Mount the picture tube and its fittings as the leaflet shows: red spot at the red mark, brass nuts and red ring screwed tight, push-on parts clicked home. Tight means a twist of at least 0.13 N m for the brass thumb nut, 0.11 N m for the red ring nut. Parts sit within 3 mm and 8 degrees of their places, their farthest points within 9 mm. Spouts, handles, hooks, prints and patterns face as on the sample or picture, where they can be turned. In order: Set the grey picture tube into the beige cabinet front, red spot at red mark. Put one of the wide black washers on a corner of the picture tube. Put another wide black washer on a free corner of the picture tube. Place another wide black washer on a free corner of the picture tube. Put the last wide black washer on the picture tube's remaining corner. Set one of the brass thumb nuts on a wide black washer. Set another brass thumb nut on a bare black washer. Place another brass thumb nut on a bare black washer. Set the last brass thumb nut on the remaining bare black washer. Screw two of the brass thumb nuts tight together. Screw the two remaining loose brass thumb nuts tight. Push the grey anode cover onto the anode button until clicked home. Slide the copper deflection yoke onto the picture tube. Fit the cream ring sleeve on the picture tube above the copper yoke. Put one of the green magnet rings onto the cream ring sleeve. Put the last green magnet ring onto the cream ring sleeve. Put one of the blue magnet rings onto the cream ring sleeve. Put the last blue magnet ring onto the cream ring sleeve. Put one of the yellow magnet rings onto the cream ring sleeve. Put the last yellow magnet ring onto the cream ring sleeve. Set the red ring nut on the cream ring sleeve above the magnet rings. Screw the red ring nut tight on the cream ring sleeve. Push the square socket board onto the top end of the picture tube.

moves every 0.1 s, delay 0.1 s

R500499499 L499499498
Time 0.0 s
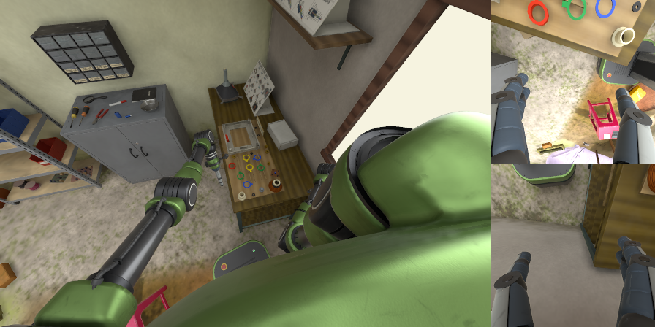C558 R602717321500600500457500591126t500425646i512574647m488574647e545658266 L462706361500600500543500410126t500575645i512426647m488426647e450620295

R497498503500497500500 L494499500501501500500
R493496510500493501500 L486499503503502499500
R484493521500485501500 L472499507507505499500
R475489531500478502500 L456499511510508499500
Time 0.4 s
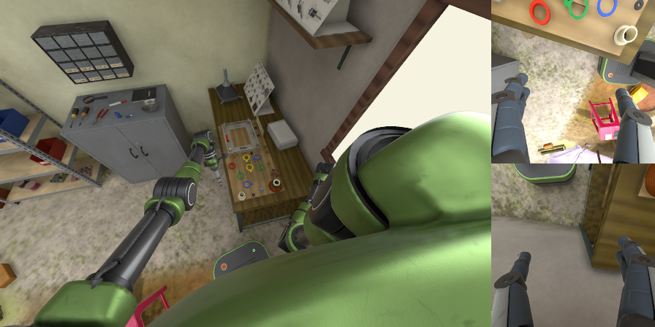C558 R600717324499600500452500588126t500425646i512574647m488574647e546658267 L458706362501600503541502409126t500575645i512426647m488426647e448620295

R465486539500471503500 L443498511513510499500
R457484544500466503500 L433496511514512499500
R451483544500464503500 L429495507514513500500
R446482542499463503500 L427493504514513502500
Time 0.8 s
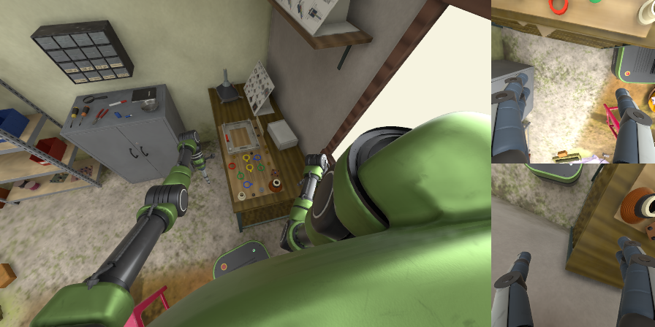C558 R590713336497600499428499570126t500425646i512574647m488574647e547658268 L442705366503599515531513406126t500575645i512426647m488426647e442624292

R443481538499462503500 L427493498512514503500
R441481535499462502500 L426491493511514504500
R439481530498462502500 L427490488510514505500
R437481526498463502500 L428490482509514505500
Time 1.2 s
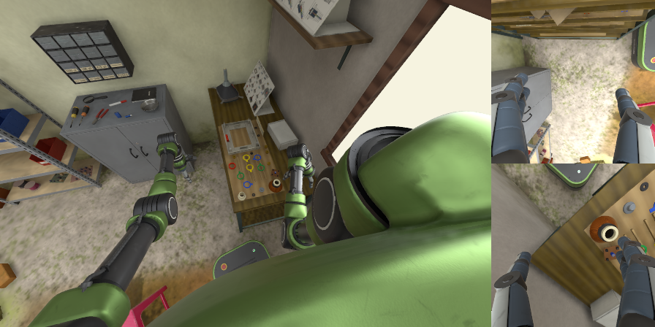C558 R570706350496600495404498529126t500425646i512574647m488574647e547657272 L416703366504596529514528405126t500575645i512426647m488426647e431631284

R435481522498463501500 L430489477507513506500
R433481518498463501500 L431489472506513506500
R432480513498463500500 L433488468504513507500
R432480509498464499500 L435487464503513507500
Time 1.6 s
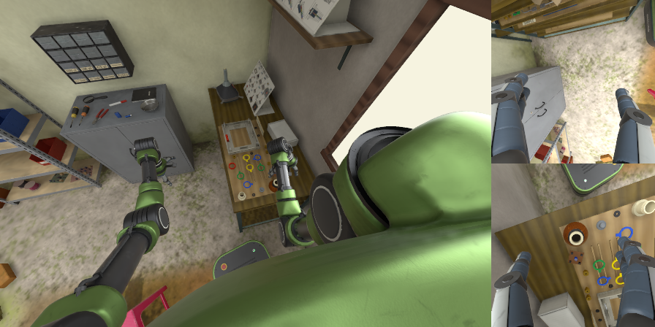C558 R549700357499600491401498488126t500425646i512574647m488574647e545657275 L394699359503593536498536407126t500575645i512426647m488426647e424636275

R432480504498464499500 L439487460501513507500
R432480500498464498500 L442487456500512507500
R434481496498465498500 L445487452498511507500
R438482494498468498500 L448487448497511508500
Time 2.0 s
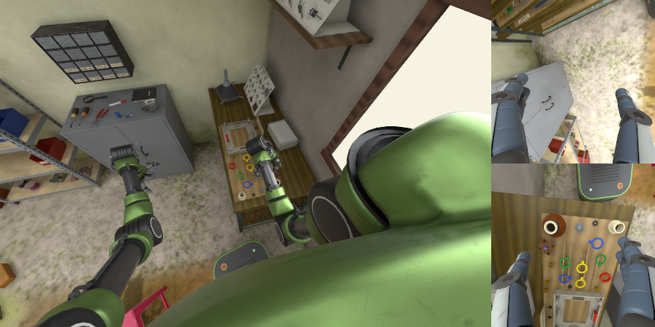C558 R531695358505599489411499455126t500425646i512574647m488574647e543657277 L376696348502593536484536408126t500575645i512426647m488426647e421639269

R449485493498473498500 L451486446496510507500
R463488493499480499500 L455486443495510507500
R478492495499488500500 L458485441494509506500
R489495497500494500500 L462485439493509506500
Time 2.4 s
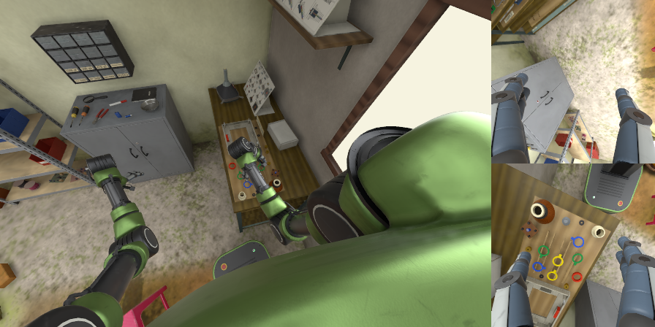C558 R515690357511599489428501431126t500425646i512574647m488574647e540657279 L360692331499595533471531410126t500575645i512426647m488426647e418643261

R496498498 L465484437492508506500
R499499499500499500500 L469484436492507505500
L472484434491507504500
L476484432490506504500
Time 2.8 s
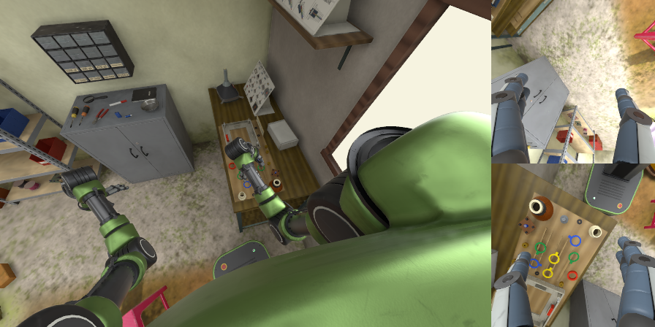C558 R513690356511599490430500428126t500425646i512574647m488574647e539657279 L347686309496597524460520411126t500575645i512426647m488426647e416647251

L479484431489506503500
L483483431489505502500
L487483432489504502500
L491483436489503501500
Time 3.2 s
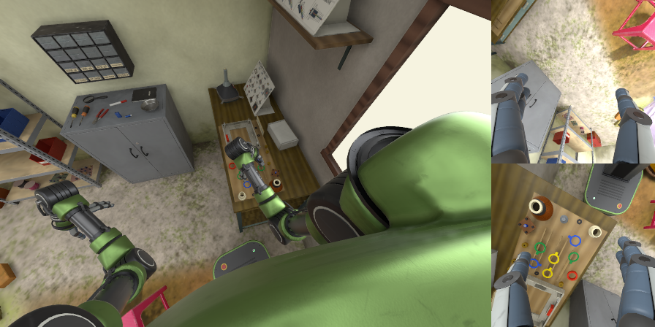C558 R513690357511599490430500428126t500425646i512574647m488574647e539657279 L341682290494599515454511412126t500575645i512426647m488426647e417649245

L495486446490502501500
L497489460492502500500
L499493475
L500496486
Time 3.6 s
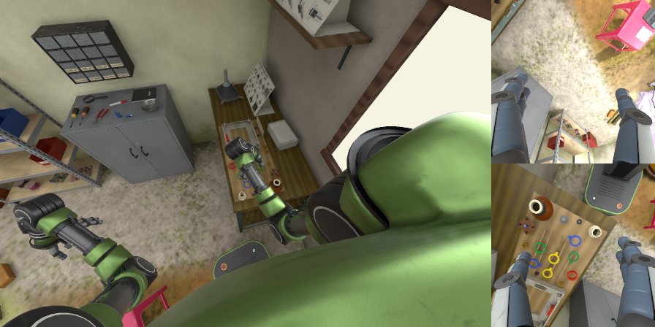C558 R513690357511599490430500428126t500425646i512574647m488574647e539657279 L338678272494600504452501412126t500575645i512426647m488426647e418651240

hold
L501498497499500500500
hold
hold
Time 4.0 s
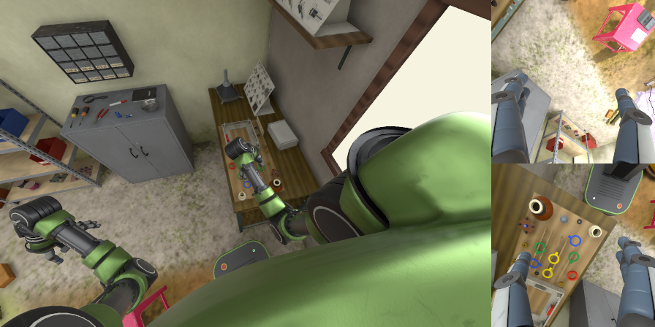C558 R513690357511599490430500428126t500425646i512574647m488574647e539656279 L338677270494600503452500413126t500575645i512426647m488426647e418651239

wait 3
L502499499
R502499498
hold
L502498499
hold
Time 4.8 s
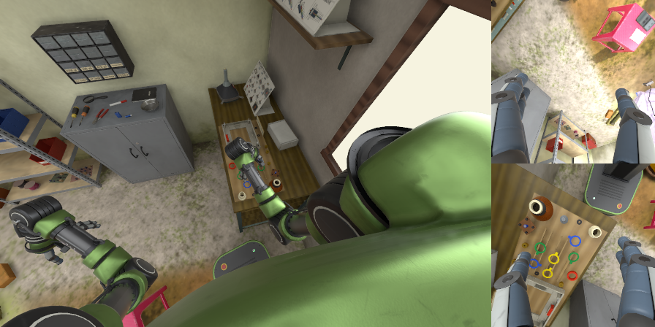C558 R513689356511599490430500428126t500425646i512574647m488574647e539657279 L339677270494600503452500413126t500575645i512426647m488426647e418651239

hold
hold
hold
B501502496
B502506491
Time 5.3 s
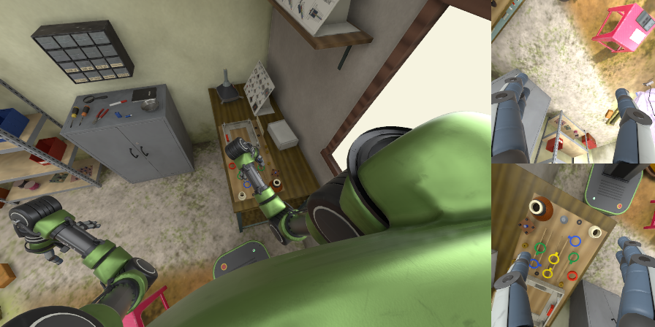C558 R513689356511599490430500428126t500425646i512574647m488574647e539657279 L339677270494600503452500413126t500575645i512426647m488426647e418651239

B504510484
B505514478
B507517471
B509521466
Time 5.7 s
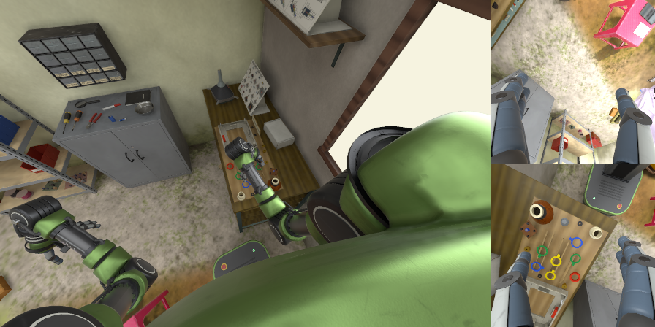C558 R512690356511599489430500428126t500425646i512574647m488574647e539657280 L338677270494600503452500413126t500575645i512426647m488426647e419651239

L500500499 B511524460
B512528454
B513531448
B514534443
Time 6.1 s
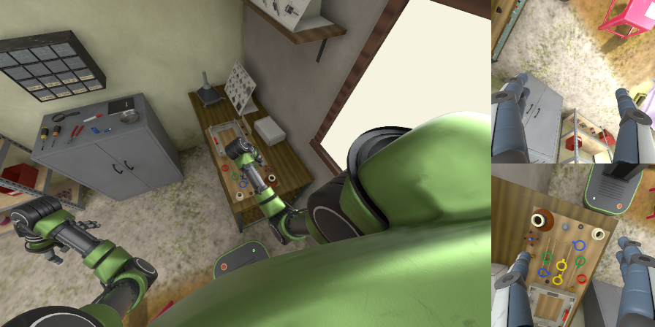C558 R513690356511599489430500428126t500425646i512574647m488574647e540657280 L338677270494600503452500413126t500575645i512426647m488426647e420651238

B516536439
B518539435
B519542430
B520544426
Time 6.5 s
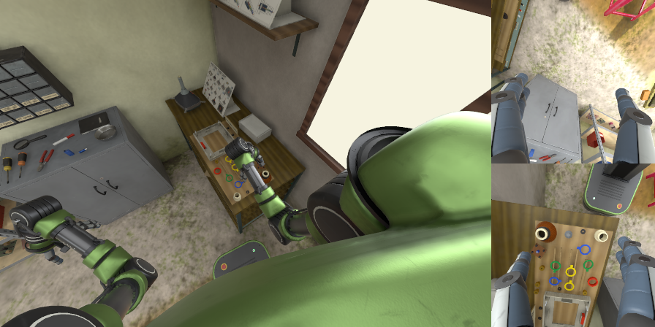C558 R512689357511599490430500428126t500425646i512574647m488574647e540657281 L338677271494600503452500413126t500575645i512426647m488426647e420651238

R500500500 B521545423
B522547421
B522549418
B523550415
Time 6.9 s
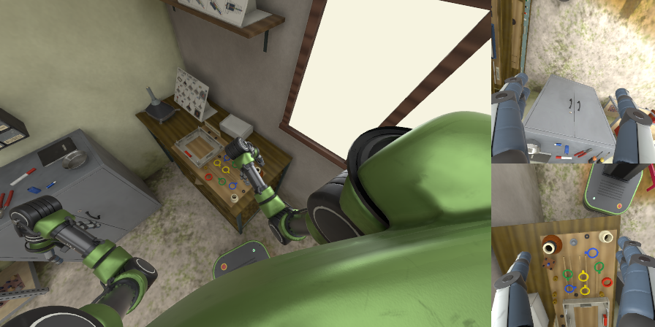C558 R513690357511599490430500428126t500425646i512574647m488574647e540657281 L339677271494600503452500413126t500575645i512426647m488426647e421651237

B524551414
B525551413
B524552412
B524552412
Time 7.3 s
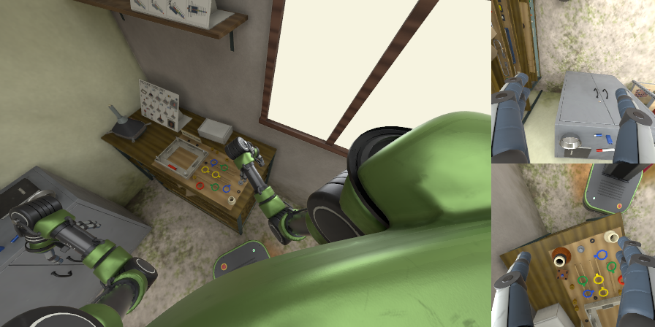C558 R513690357511599490430500428126t500425646i512574647m488574647e539657280 L339677271494600503452500413126t500575645i512426647m488426647e418651240

B524552413
B525551414
B524550414
B523549416
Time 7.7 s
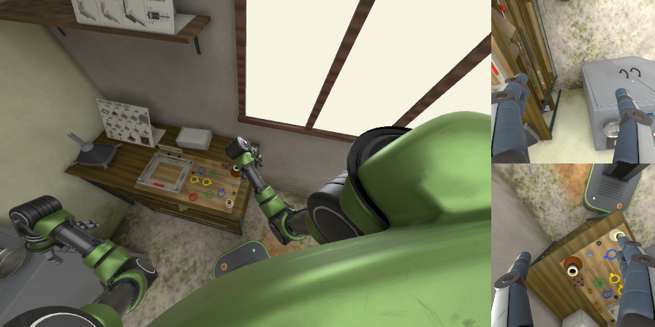C558 R513689357511599490430500428126t500425646i512574647m488574647e541657281 L339677271494600503452500413126t500575645i512426647m488426647e421651238

B522548418
B522547421
B521545424
B519543428
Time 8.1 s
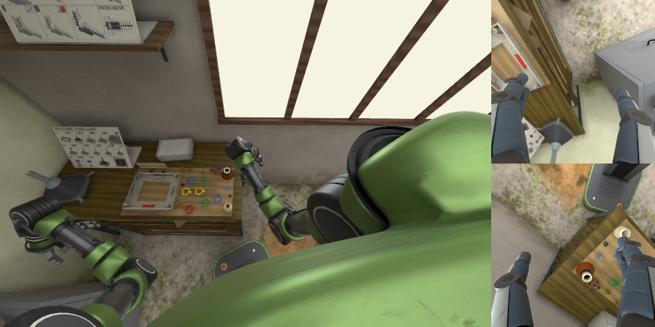C558 R513690357511599490430500428126t500425646i512574647m488574647e541657281 L339677271494600503452500413126t500575645i512426647m488426647e421651237

B518541432
B517539436
B516536440
B514532445
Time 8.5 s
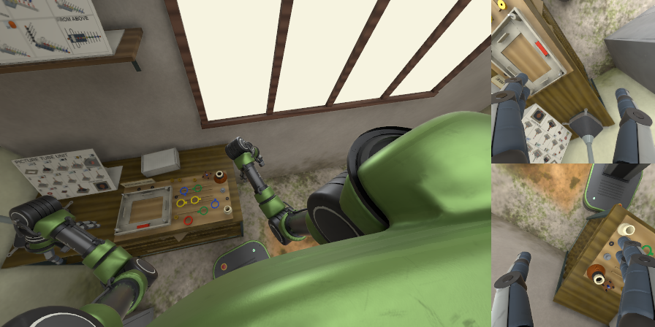C558 R513690357511599490430500428126t500425646i512574647m488574647e541657280 L339677271494600503452500413126t500575645i512426647m488426647e421651238

B513529450
B511526456
B510523461
B508520467
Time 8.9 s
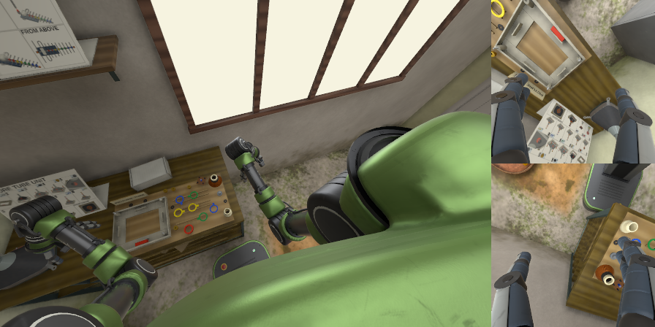C558 R513690356511599490430500428126t500425646i512574647m488574647e540657280 L339677270494600503452500413126t500575645i512426647m488426647e420651238

B506516474
B504512480
B503509486
B502505492
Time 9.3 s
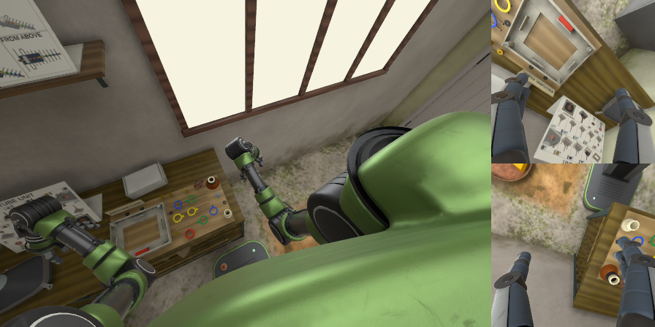C558 R513690356511599490430500428126t500425646i512574647m488574647e540657279 L339677270494600503452500413126t500575645i512426647m488426647e419651239

B501504498
B500508500
B499518500
B499529499
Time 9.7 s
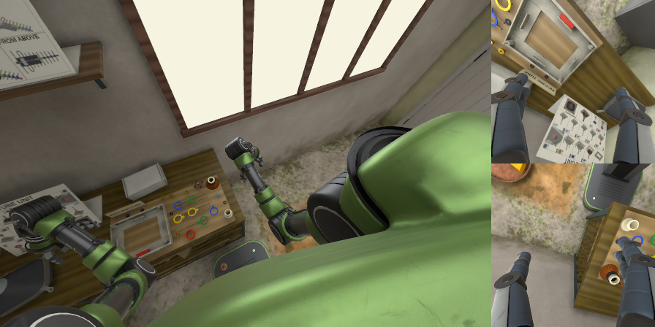C559 R512690356511599489430500428126t500425646i512574647m488574647e537657278 L338676270494600503452499413126t500575645i512426647m488426647e417651238

B499539499
B499546498
B499552498
B499557498
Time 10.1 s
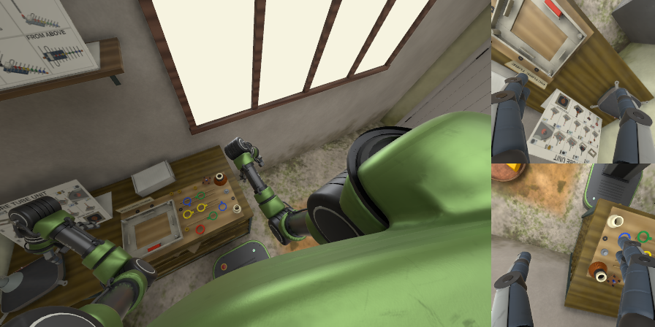C558 R512690356511599490430500428126t500425646i512574647m488574647e539657279 L338677270494600503452500413126t500575645i512426647m488426647e418651239

B499561498
B498562498
B498562498
B498560498
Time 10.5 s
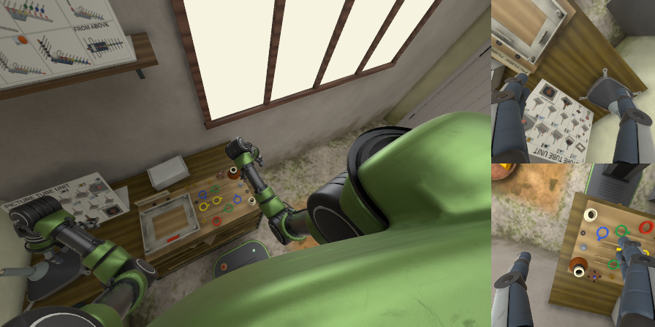C558 R513690356511599489430500428126t500425646i512574647m488574647e539657279 L339677270494600503452500413126t500575645i512426647m488426647e419651239

B499556498
B499551498
B499545498
B499538498
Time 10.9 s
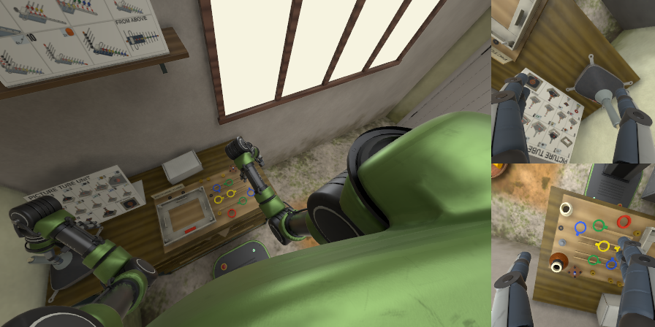C558 R513689357511599490430501428126t500425646i512574647m488574647e543657281 L339677271494600503452500413126t500575645i512426647m488426647e422651241

B499528499
B500518500
B500509500
hold
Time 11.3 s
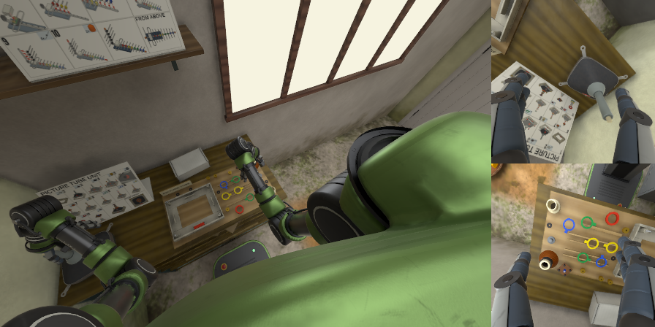C558 R514689357511599490430501428126t500425646i512574647m488574647e542657280 L340677271494600503451500413126t500575645i512426647m488426647e421651240

hold
B500501500
B500503500
B500505500
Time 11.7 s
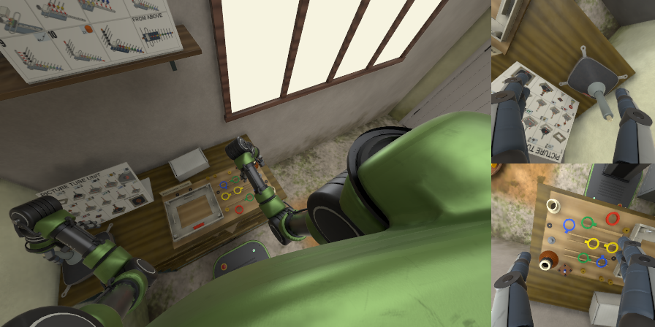C558 R512690356511599489430500428126t500425646i512574647m488574647e539657279 L338677270494600503452499413126t500575645i512426647m488426647e418651239

B500506500
B500507500
B500507499
B500507499
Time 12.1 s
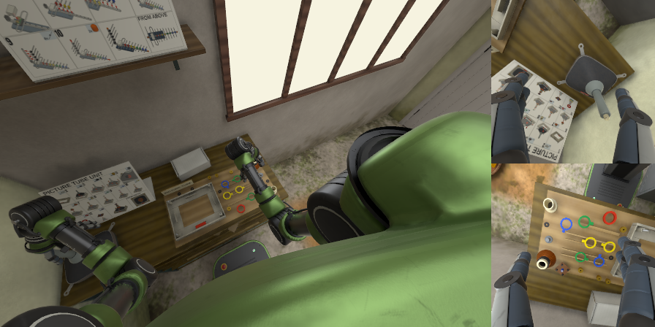C558 R513689356511599490430500428126t500425646i512574647m488574647e540657279 L339677270494600503452500413126t500575645i512426647m488426647e419651239

B499507500
B499508500
B500509500
B500510499
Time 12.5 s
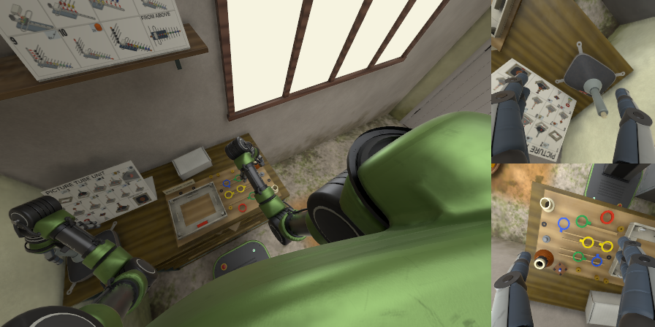C558 R513690356511599490430500428126t500425646i512574647m488574647e539657279 L339677270494600503452500413126t500575645i512426647m488426647e418651239

B500511500
B500511500
B500511500
B499511499
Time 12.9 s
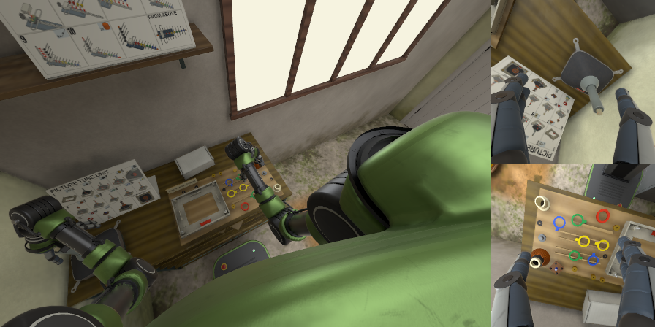C558 R513690356511599490430500428126t500425646i512574647m488574647e540657279 L339677270494600503452500413126t500575645i512426647m488426647e419651239

B499511499
B500511499
B500511500
B500511500
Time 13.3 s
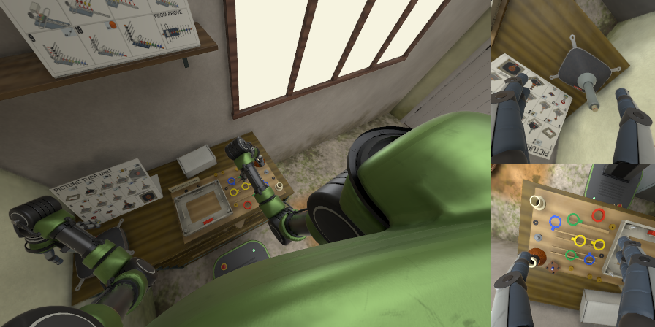C558 R513689356511599490430500428126t500425646i512574647m488574647e540657279 L339677270494600503452500413126t500575645i512426647m488426647e419651240

B500510500
B500510499
B500510500
B499510500
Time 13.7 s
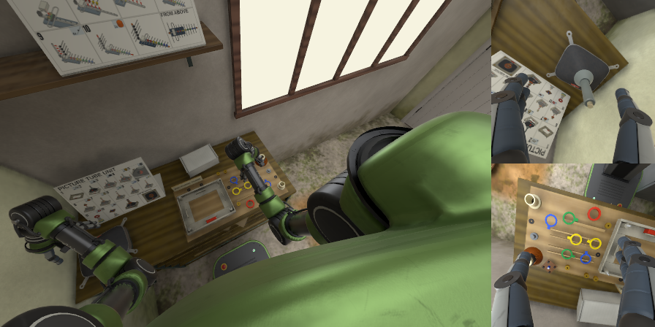C558 R513690356511599490430500428126t500425646i512574647m488574647e540657279 L339677270494600503452500413126t500575645i512426647m488426647e419651239

B499509500
B500508499
B500507499
B500507500
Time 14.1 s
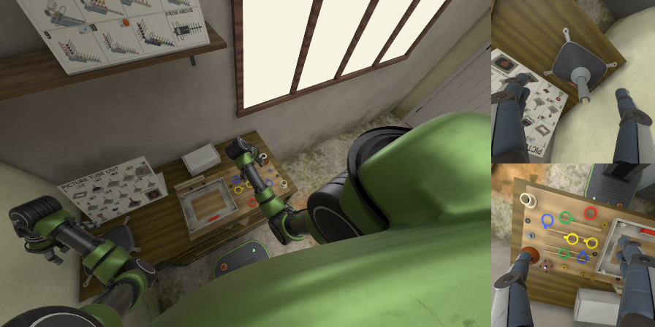C558 R513689357511599490430500428126t500425646i512574647m488574647e540657280 L339677270494600503452500413126t500575645i512426647m488426647e419651240

B500506500
B500505500
B500504500
B500503500
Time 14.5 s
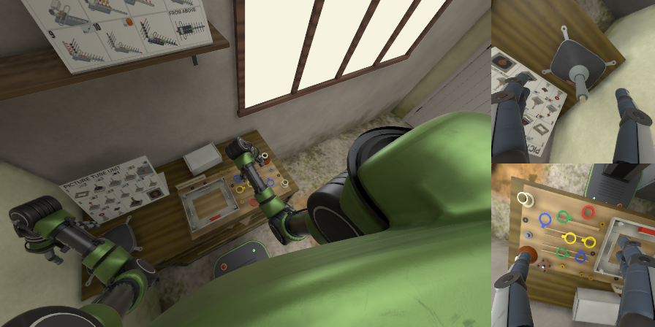C558 R513690356511599490430500428126t500425646i512574647m488574647e540657279 L339677270494600503452500413126t500575645i512426647m488426647e419651239

B500502500
B500502500
hold
hold
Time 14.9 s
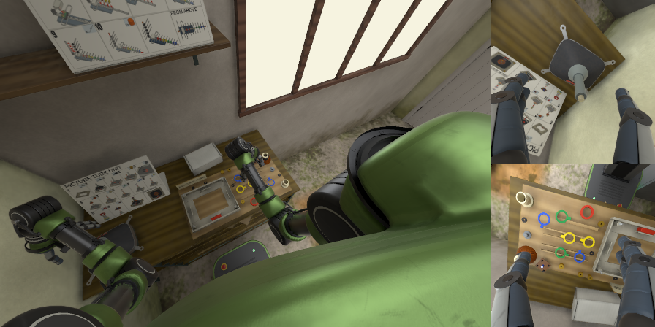C558 R513690356511599490430500428126t500425646i512574647m488574647e539657279 L339677270494600503452500413126t500575645i512426647m488426647e418651239

hold
hold
hold
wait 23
L501506497t500494500i500506500m500506500
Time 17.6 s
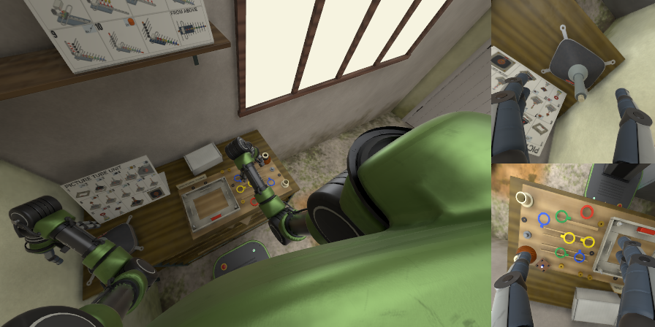C558 R513690356511599490430500428126t500425646i512574647m488574647e539657279 L339677270494600503452500413126t500575645i512426647m488426647e419651239

L501514495500500499500t500488500i500512500m500512500
L500526492499499498500t500488500i500512500m500512500
L500535489499499497500t500489500i500511500m500511500
L499541487498499496500t500489500i500511500m500511500
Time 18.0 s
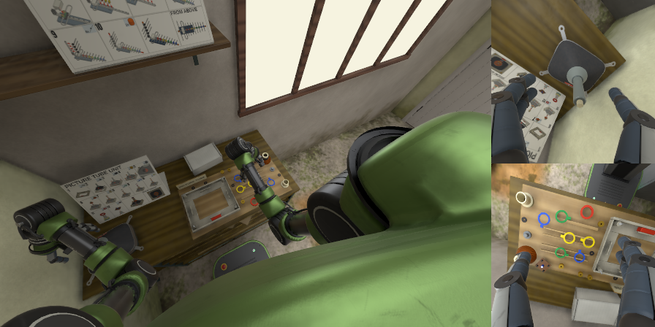C558 R513690356511599490430500428126t500425646i512574647m488574647e539657279 L338684269496600502452500412105t500562646i512440647m488440647e419652238

L500542487498499496500t500489500i500511500m500511500
L500534490t500489500i500511500m500511500
L501524492t500489500i500511500m500511500
L501514495500500499500t500489500i500511500m500511500
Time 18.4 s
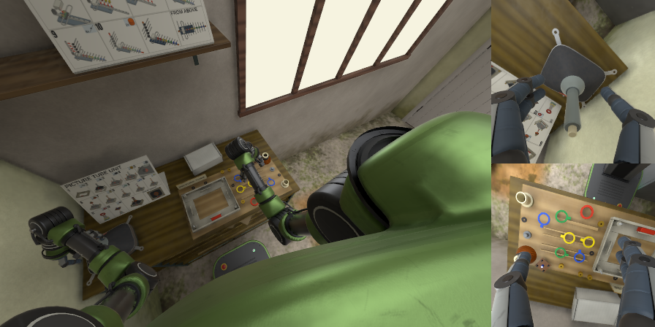C558 R513690356511599490430500428126t500425646i512574647m488574647e540657279 L338696265499600500453500412078t500548646i512453647m488453647e420652236

Lt500497500i500502500m500502500
Lt500485498i500511499m500511499
Lt500499500i500501500m500501500
Lt500486498i500512499m500512499
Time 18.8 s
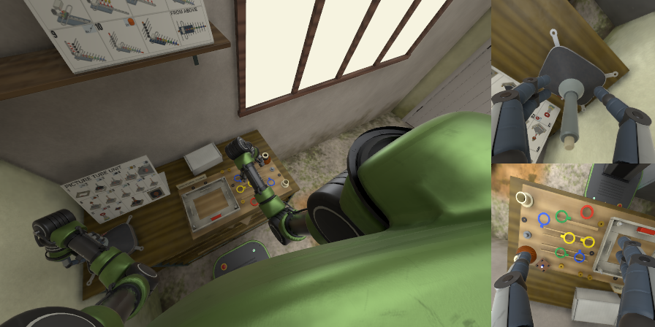C558 R513690356511599490430500428126t500425646i512574647m488574647e539657279 L338698265500600500453500412059t500537645i512461647m488461647e420652236

Lt500503500i500499500m500499500
Lt500503500i500499500m500499500
L501499499
hold
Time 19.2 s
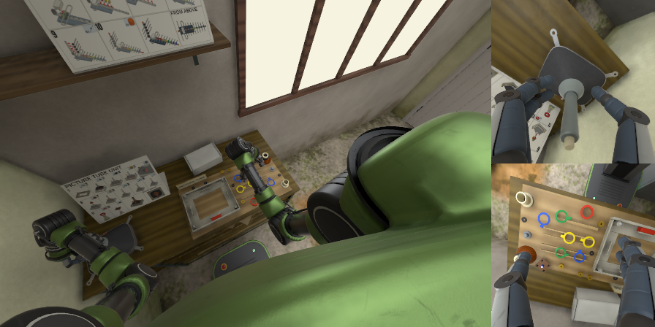C558 R513690356511599490430500428126t500425646i512574647m488574647e539657279 L338698265500600500453500412059t500539645i512462647m488462647e420652236

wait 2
L495502502t500495500i500505500m500505500
L488505506
L482507509t500495500i500505500m500505500
L479509511t500497500
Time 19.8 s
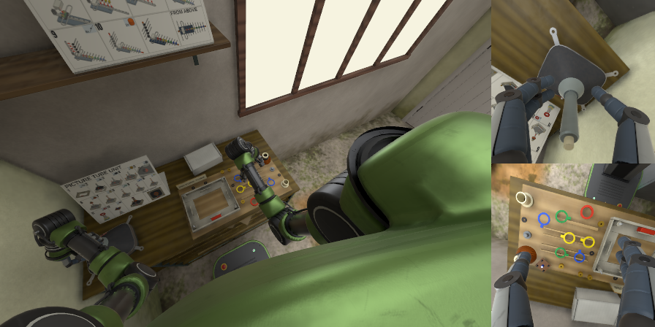C558 R513690356511599490430500428126t500425646i512574647m488574647e539657279 L337698265500600500453500412054t500536645i512465647m488465647e419652237

L478509511t500489498i500509499m500509499
L479509510500499501500t500496500i500503500m500503500
L482507509t500501500i500500501m500500501
L486506507t500504501i500497500m500497500
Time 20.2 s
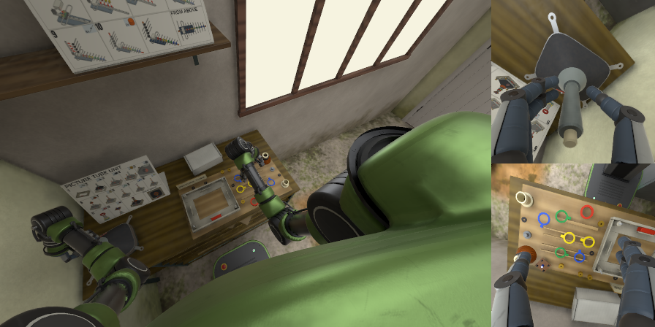C558 R513690356511599490430500428126t500425646i512574647m488574647e540657279 L330702269500600500453500412039t500528644i512472646m488472646e413649240

L491504505i500498500m500498500
hold
hold
hold
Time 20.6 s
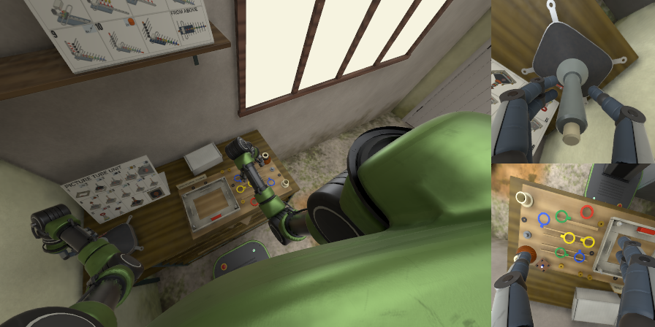C558 R513690356511599490430500428126t500425646i512574647m488574647e540657279 L326704271500600500453500411046t500532645i512469647m488469647e409647243

hold
Lt500495500i500505500m500505500
hold
Lt500495500i500505500m500505500
Lt500495500i500505500m500505500
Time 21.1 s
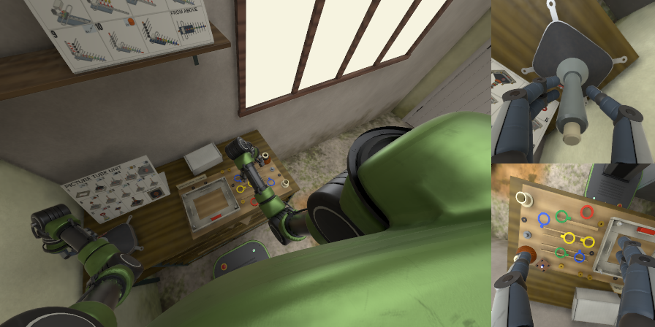C558 R513690356511599490430500428126t500425646i512574647m488574647e540657279 L325704271500600500453500412038t500528645i512473647m488473647e409647243

Lt500495500i500505500m500505500
Lt500495500i500505500m500505500
Lt500495500i500505500m500505500
Lt500495500i500505500m500505500
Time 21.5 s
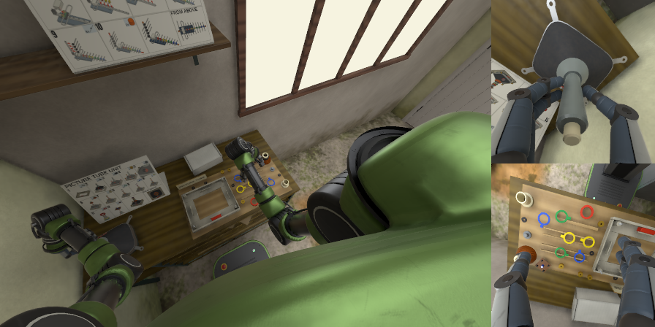C558 R513690356511599490430500428126t500425646i512574647m488574647e540657279 L325704271500600500453500412025t500521645i512479647m488479647e409647243

Lt500499500i500505500m500505500
Lt500501500i500505500m500502500
Li500505500m500500499
Lt500486495i500508497m500510497
Lt500473488i500517493m500519493
Lt500472486i500519491m500521492
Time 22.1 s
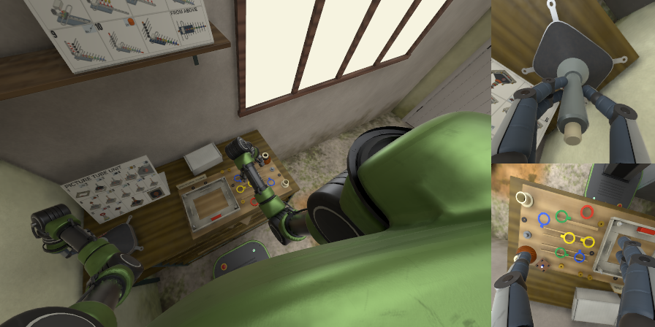C558 R513690356511599490430500428126t500425646i512574647m488574647e539657279 L325704271500600500453500411020t500520645i512484647m488483646e409647243

Lt500476489i500516493m500518493
hold
hold
L501497500500501500500t500475488i500518492m500520492
L502496500t500472486i500520491m500522491
